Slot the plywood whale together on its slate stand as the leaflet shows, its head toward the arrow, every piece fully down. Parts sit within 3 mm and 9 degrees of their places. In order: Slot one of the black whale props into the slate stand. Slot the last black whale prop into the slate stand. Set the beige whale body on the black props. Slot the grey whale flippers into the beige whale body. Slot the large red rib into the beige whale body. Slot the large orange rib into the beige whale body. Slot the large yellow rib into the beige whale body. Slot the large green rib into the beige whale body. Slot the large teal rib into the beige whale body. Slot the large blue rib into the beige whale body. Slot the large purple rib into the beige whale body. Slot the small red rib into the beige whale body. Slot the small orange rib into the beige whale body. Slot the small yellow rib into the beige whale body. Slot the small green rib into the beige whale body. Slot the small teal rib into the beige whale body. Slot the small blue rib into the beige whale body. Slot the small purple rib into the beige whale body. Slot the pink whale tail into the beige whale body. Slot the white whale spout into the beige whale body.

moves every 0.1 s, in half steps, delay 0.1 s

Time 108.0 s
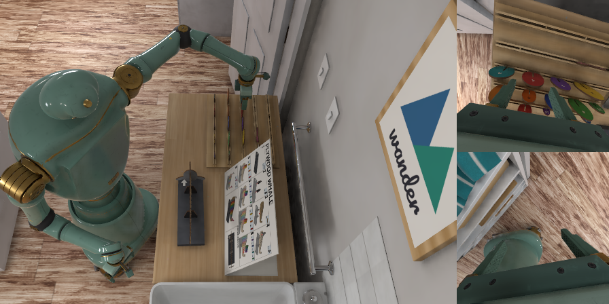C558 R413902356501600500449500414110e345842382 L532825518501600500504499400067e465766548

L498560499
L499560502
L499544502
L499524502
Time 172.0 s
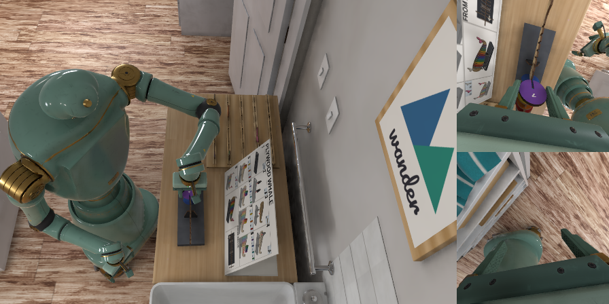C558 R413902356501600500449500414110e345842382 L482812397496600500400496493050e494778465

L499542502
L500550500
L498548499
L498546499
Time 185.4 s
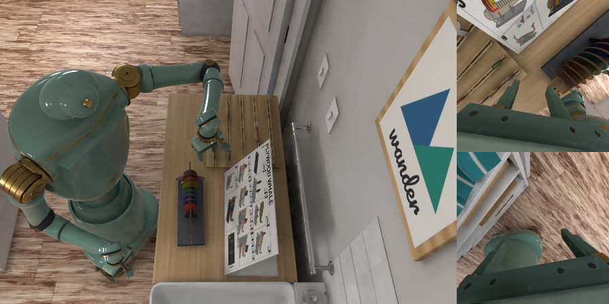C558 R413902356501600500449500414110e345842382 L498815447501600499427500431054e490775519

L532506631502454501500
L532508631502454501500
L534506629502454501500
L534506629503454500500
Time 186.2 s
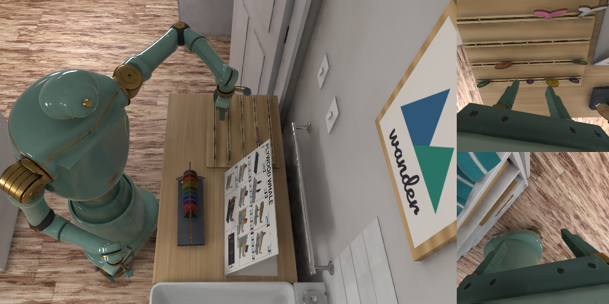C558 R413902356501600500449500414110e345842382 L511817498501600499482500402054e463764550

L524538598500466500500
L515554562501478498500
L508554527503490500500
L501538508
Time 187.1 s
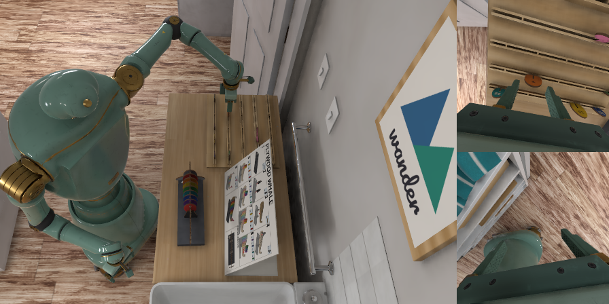C558 R413902356501600500449500414110e345842382 L516830517501600500504500400054e456760554

hold
L500498497
hold
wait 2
L498520499
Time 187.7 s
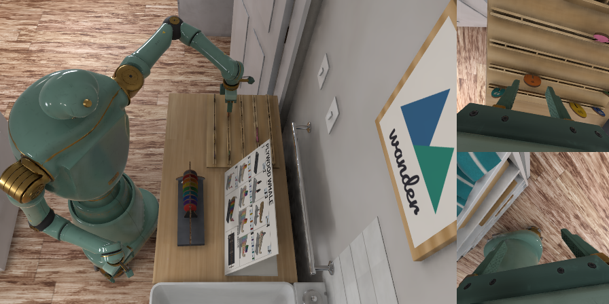C558 R413902356501600500449500414110e345842382 L516830516501600500504500400054e456760554

L498540499
L500550500
L500546500
L497534500
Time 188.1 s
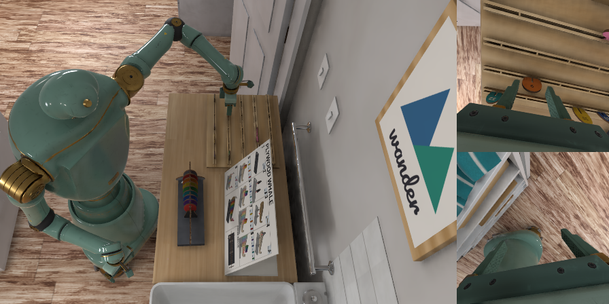C558 R413902356501600500449500414110e345842382 L517837516501600500504500400054e457761553

L497520500
hold
L500502500501500498492
hold
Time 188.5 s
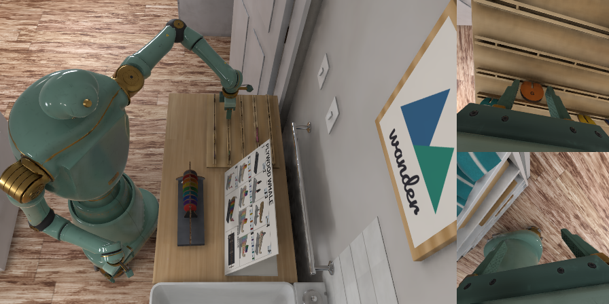C558 R413902356501600500449500414110e345842382 L516842516501600500504500400054e458762553

L500498500500500500492
hold
L500494500
L500474500
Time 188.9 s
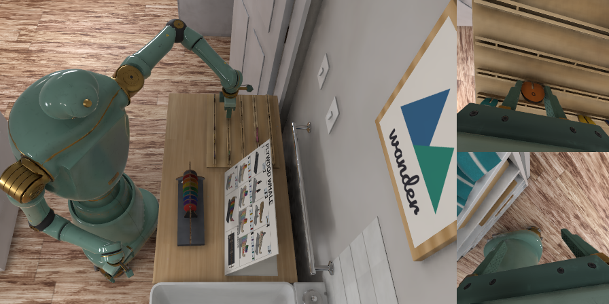C558 R413902356501600500449500414110e345842382 L517842516501600500504500400043e459762553

L500450500500500500492
L500422500e480490511
L500406497e485492507
L498402489500504500500e493494503
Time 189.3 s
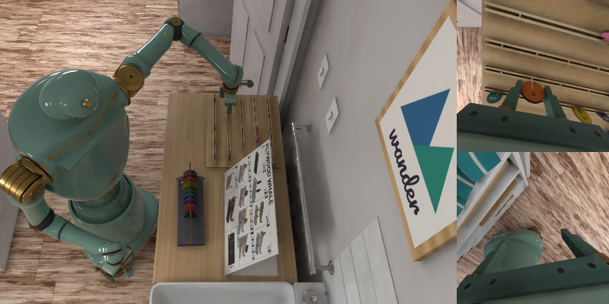C558 R413902356501600500449500414110e345842382 L517830516502600500504500400043e455760554

L492408473499510502500e500498500
L483432434499522502500
L474462398502534501500
L467482376502542501500
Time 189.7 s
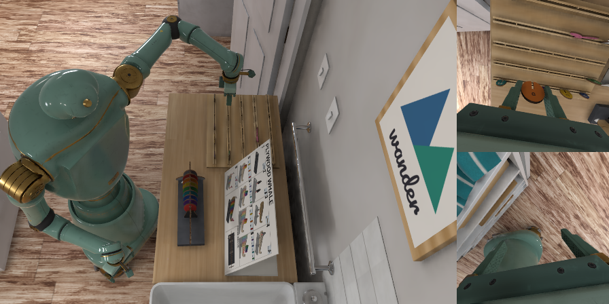C558 R413902356501600500449500414110e345842382 L515814510502600499496499400043e456760554

L467490374499544502500
L465492373499544502500
L465490373499544502500
L466490371499544502500
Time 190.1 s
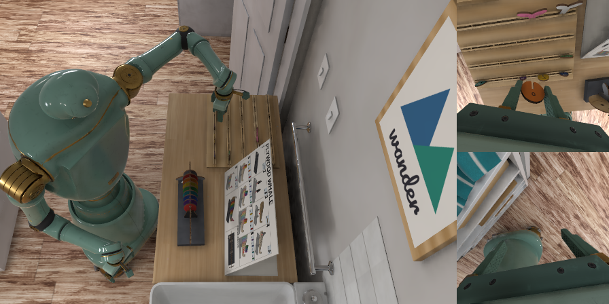C558 R413902356501600500449500414110e345842382 L508811484501600500466500406043e470767545

L468490372500544500500
L466492371500544500500
L467492374500542500500
L467492374497544500500
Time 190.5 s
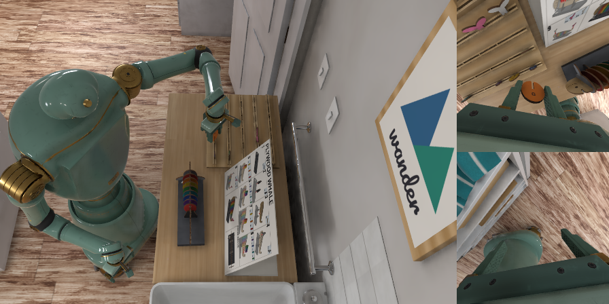C558 R413902356501600500449500414110e345842382 L501809457501600500438501422043e486773525

L467490376497544500500
L467490374498544499500
L467490374498542499500
L467492374497542500500e512506369
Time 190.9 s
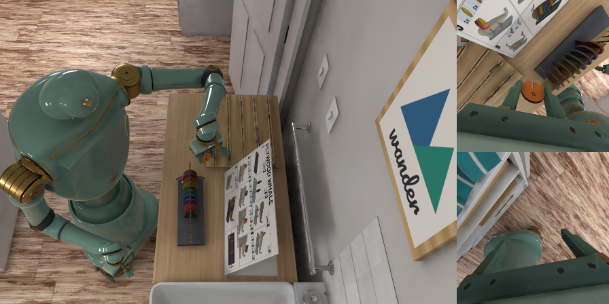C558 R413902356501600500449500414110e345842382 L493807427501600500414501449043e497773492

L467492374497544500500e501500371
L468492372497544500500e490492373
L469494378498542499500e479496377
L475510404498534499500e475518404
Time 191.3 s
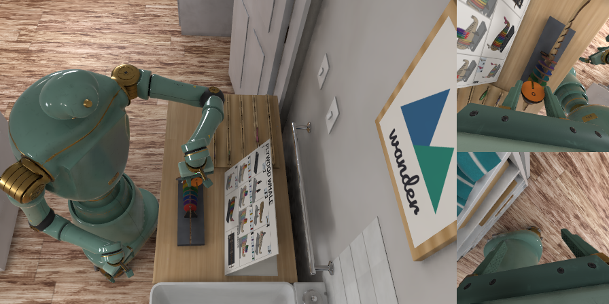C558 R413902356501600500449500414110e345842382 L487806403501600500403501475043e497772472

L484524432496522499500
L493526465497512500500
L498522489
hold
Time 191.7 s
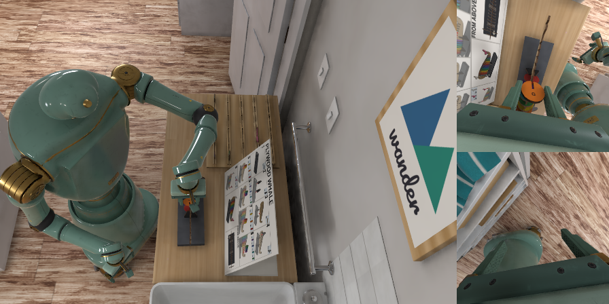C558 R413902356501600500449500414110e345842382 L482809388501600500400501493043e492776456

L502504501
hold
hold
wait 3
L500500503
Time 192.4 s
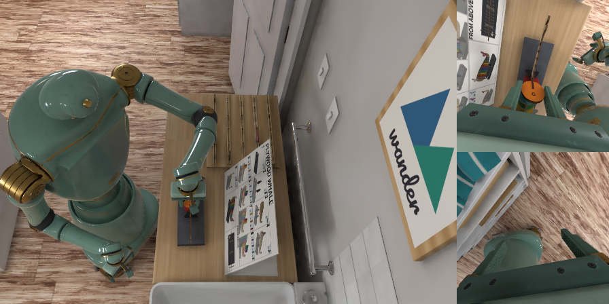C558 R413902356501600500449500414110e345842382 L482811388501600500400501493043e492778456

hold
hold
hold
L499512502498500503500
L498524503497500508500
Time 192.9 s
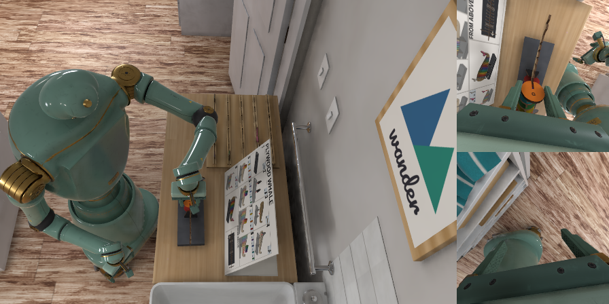C558 R413902356501600500449500414110e345842382 L482811388501600500400501493043e492779457

L499534504
L500536500
L498542499e490540500
L498548499e487546501
